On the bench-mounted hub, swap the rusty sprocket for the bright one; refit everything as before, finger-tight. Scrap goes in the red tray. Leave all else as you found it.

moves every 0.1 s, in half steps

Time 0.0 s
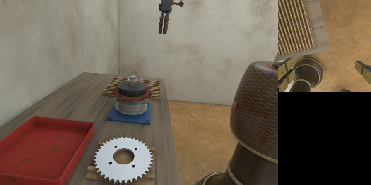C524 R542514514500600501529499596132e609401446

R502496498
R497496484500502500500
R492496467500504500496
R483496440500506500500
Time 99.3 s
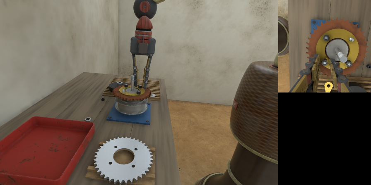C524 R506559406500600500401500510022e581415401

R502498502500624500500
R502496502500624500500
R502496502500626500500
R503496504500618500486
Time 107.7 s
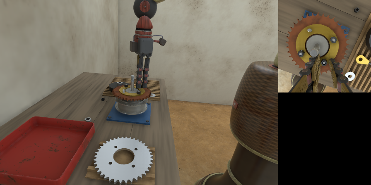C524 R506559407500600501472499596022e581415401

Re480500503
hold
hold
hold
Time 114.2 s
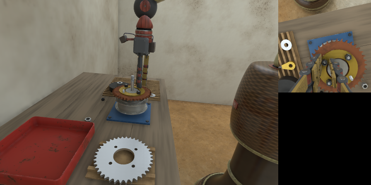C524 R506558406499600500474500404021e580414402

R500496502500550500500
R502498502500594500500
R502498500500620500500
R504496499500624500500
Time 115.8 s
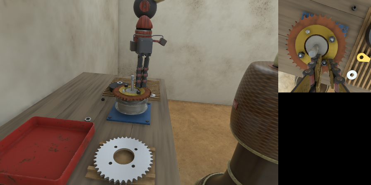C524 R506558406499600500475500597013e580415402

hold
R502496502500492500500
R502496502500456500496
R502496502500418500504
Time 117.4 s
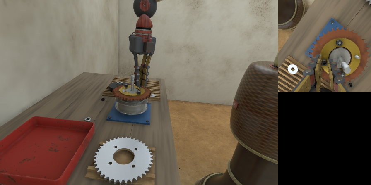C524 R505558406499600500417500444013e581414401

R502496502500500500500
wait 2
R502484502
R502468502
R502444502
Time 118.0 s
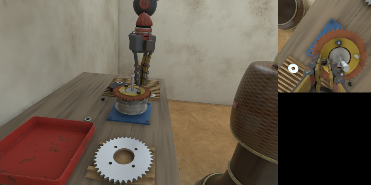C524 R505555406499600500417500444013e582413401

R502428502500504500500
R494408501500520500500
R484410503500540498500
R450448507500558498500
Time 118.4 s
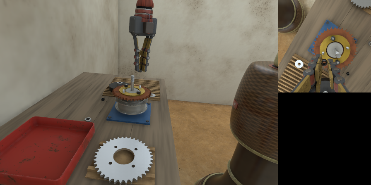C524 R504539406499600500411499455013e588406401

R419502512500570498500
R399542516500572498500
R397554516500570500500
R403554515501568504500
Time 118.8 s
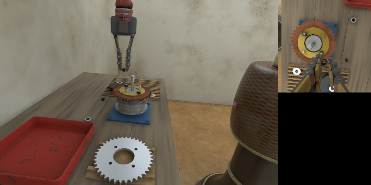C524 R485544409502600500400502501013e574419402

R407554514501568504500
R415564513501572504500
R423578512501574504500
R441596510501576504500
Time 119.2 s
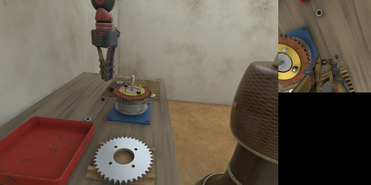C524 R467557411501600500413501549013e560438404

R457602508501572504500
R478602504500560502500
R492594501500544502500
R502574500500526502500
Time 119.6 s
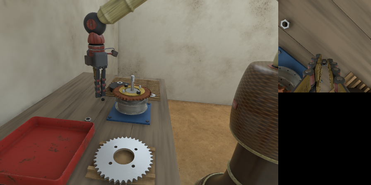C524 R461577412501600500440500580013e553456405

R504550501
R502524500
R504512501
hold
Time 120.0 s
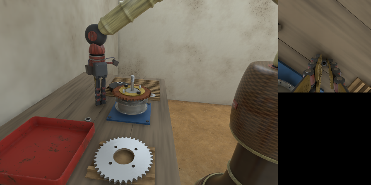C524 R461585412500600500444500583013e551461405

hold
hold
R504498499500500502510
R504498499500500502509
hold
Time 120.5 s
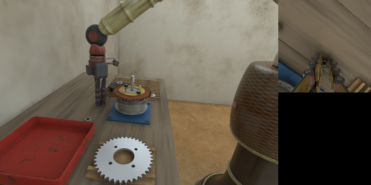C524 R461585412499600501444499583013e552461405

R502498502
hold
hold
hold
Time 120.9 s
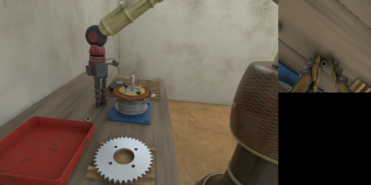C524 R460585412499600501444499583022e551461405

hold
hold
hold
R504478501
R504456501500502500500
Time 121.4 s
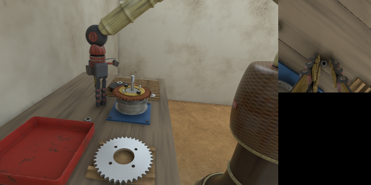C524 R461585412499600501444499583022e552460405

R504424499498516500500
R508406497498532500500
R519394493500552500500
R532394488500564498500
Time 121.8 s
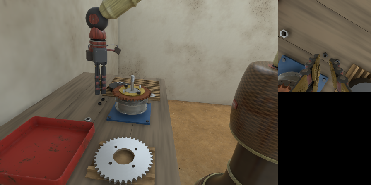C524 R462568412499600500462499592022e556447404

R549398479500570498500
R562406473500570498500
R575420466500568498500
R583430463500566498500
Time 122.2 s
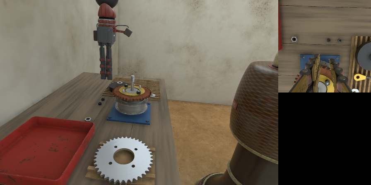C524 R473549406498600500509500600022e566428401

R588438460499564496500
R588438458500564498500
R590440460500566498500
R590448460498570498500
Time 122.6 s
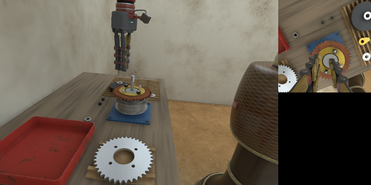C524 R491538398498600501552500586022e581411397

R583482463497578496500
R568524472499582496500
R542570483499566496500
R515590493500542498500
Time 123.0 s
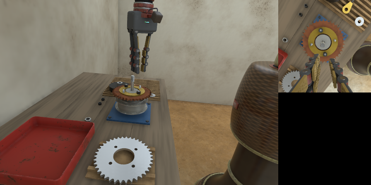C524 R504541392499600501587501549022e587407394

R506588501
R504568501498506500500
R506546501
R504530501
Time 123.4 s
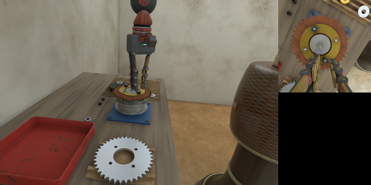C524 R504556391500600500591500541022e581414394

R502518502
R502510502500500502487
hold
hold
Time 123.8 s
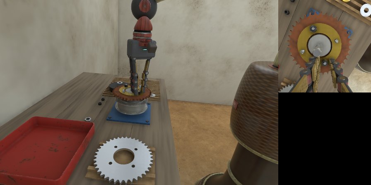C524 R504560391499600500591501541022e579416394

R502494502500500500500
hold
hold
hold
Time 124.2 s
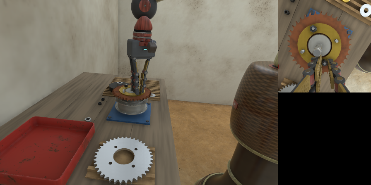C524 R504559391500600500591500541014e579416394

hold
R502496502500500500495
hold
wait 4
R502496502500450500500
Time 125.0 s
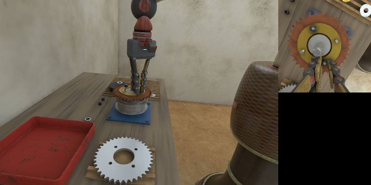C524 R504559391500600500591500541013e579416394

R502494502500400500500
R502494502500374500500
R502494502500374500500
R502494502500372500500
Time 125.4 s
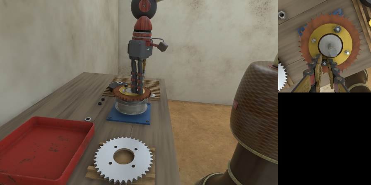C524 R504559391500600500538500593013e579416394

R502494502498372500500
R502494502498372500500
R502494502500372500500
R502494502500372502500
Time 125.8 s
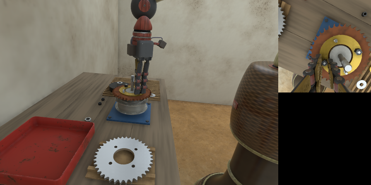C524 R504559391500600500451500587013e579416394

R502494502500372502500
R502494502500372500500
R502494502500372500500
R502494502500372500500
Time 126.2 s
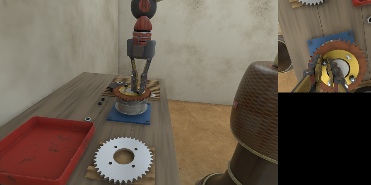C524 R504559391500600500401500517013e579416394

R502494502500372500500
R502494502500372500500
R502494502500372502500
R502494502498372502500
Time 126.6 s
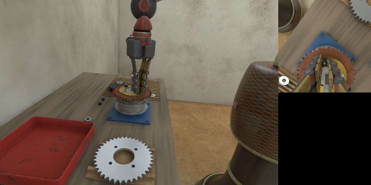C524 R504559391500600500425500434013e579416394

R502494502498380500510
R502494502500422500509
R502494502500468500500
hold
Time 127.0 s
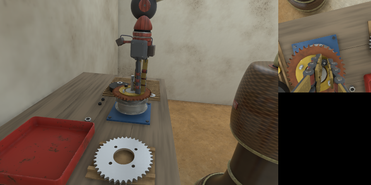C524 R504559391500600500473500404013e579416394

hold
R503494504500500502500
R503496504500508502500
R503496504500546500500
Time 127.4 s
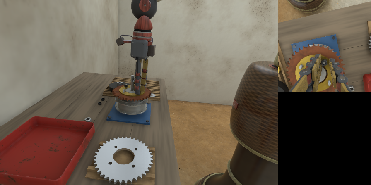C524 R504559391499600500471500404022e580416394

R503496504500590500500
R502496502500614500500
R504496499500620500500
R504496499500620498500
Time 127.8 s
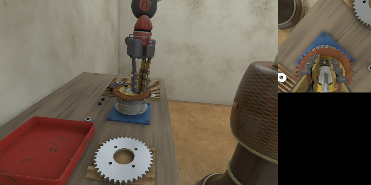C524 R504559392499600500416499445022e580416394

R504498501500620498500
R502498502500620500500
R502498502502620500500
R502496502500620500500
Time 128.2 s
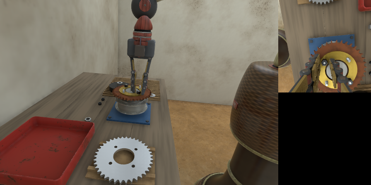C524 R504559391499600500403499526022e580416394

R502496502500620500500
R502496502500620500500
R502496502500620500500
R502496502500620500500
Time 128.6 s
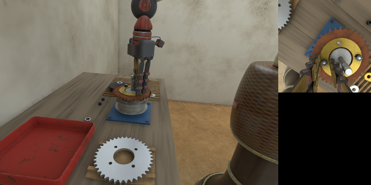C524 R504559392499600500454499589022e580416394

R504496501500620500500
R504496501500620500500
R502496500500620500500
R502496502500620500500
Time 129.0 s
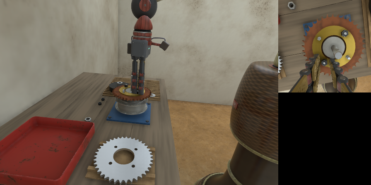C524 R504559391500600500536500593022e580416394

R502496502500620500500
R502496502500620500500
R502496502500614500487
R502496502500574500500
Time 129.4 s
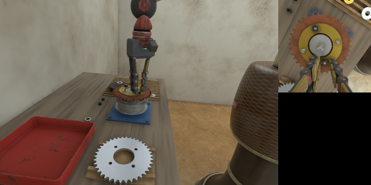C524 R504559392500600500593500537022e579416394

R504496501500530500500
hold
hold
hold
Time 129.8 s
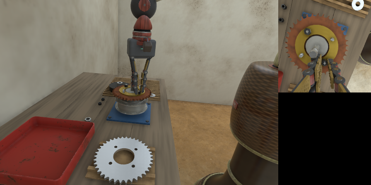C524 R504559392500600500597500525014e580416394

hold
hold
R502496502498494502500
R502496502498454502500
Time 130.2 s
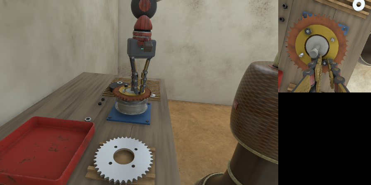C524 R504559392499600500596501528013e580416394

R502496502500410500500
R502496502500386500500
R502496502500382500500
R502496502500380500500
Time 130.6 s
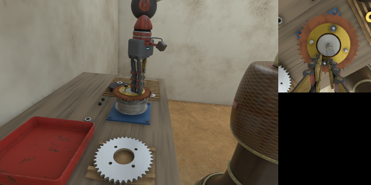C524 R504559391500600500548500588013e580416394

R502496502500378500500
R502496502500380500500
R504496501500380500500
R504496501500380500500
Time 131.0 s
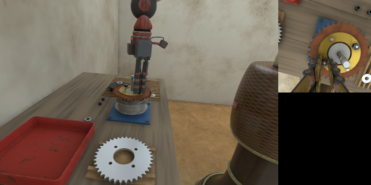C524 R504559391500600500467500594013e580416394

R504496501500380500500
R502496502500380500500
R503496504500380500500
R503496504500380500500
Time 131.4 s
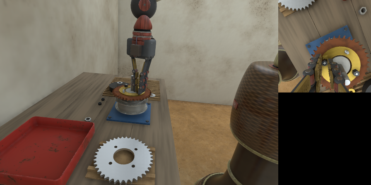C524 R504559391500600500408500539013e580416394

R503496504500380500500
R503496504500380502500
R503496504500380502500
R503496504500380500500
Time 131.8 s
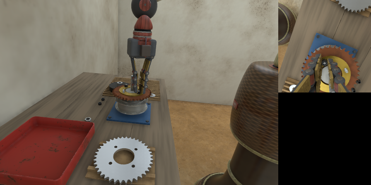C524 R504559391499600500409500458013e580416394

R503496504500380500500
R503496504500380500500
R503496504500386502510
R500496502500426502509
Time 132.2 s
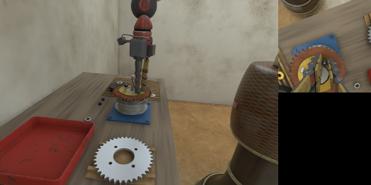C524 R504559391500600500467500405013e580416394

R500496502500470500500
hold
Re486498500
R502496502500500502500
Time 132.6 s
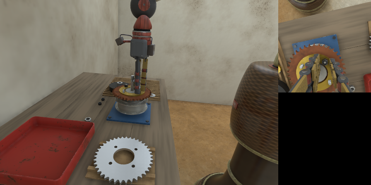C524 R504559392500600500473500404022e579416394

hold
hold
hold
hold
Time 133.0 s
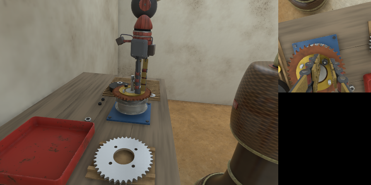C524 R504559391499600500473500404022e579415394

R502498502500548500500
R502498502500594500500
R504496501500618500500
R504496501500620500500
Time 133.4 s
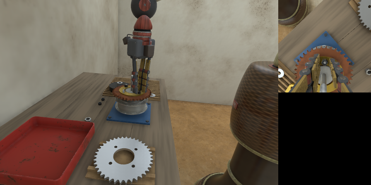C524 R504559391500600500422500437022e579416394

R502496502500620500500
R502496502500620500500
R502496502500620500500
R502496502500620500500
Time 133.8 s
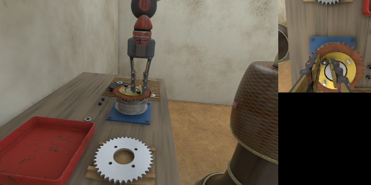C524 R504559392500600500401500516022e579415394

R502496502500620500500
R502496502500620500500
R504496501500620500500
R502496500500620500500
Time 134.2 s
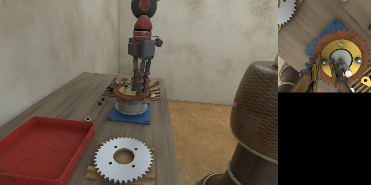C524 R504559392500600500446500584022e579415394

R502496500500620500500
R502496502500620500500
R502496502500620500500
R502496502500620500500
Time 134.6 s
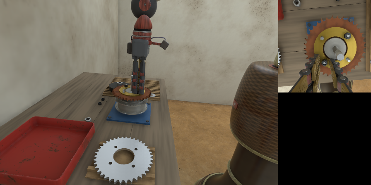C524 R504559391500600500526500597022e579415394

R502496502500620500500
R504498501500620500500
R504498501500620500500
R502496502500612500486
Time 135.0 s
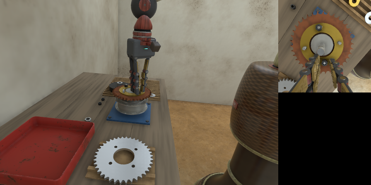C524 R504559391500600500589500546022e579416394

R502496502500574500500
hold
hold
hold
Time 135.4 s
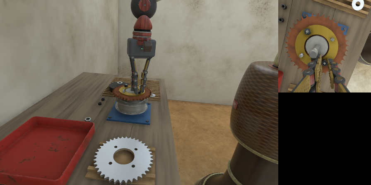C524 R504559392500600500597500525014e579416394

hold
R502496502500494500500
R502496500500454500500
R502494502500410502500
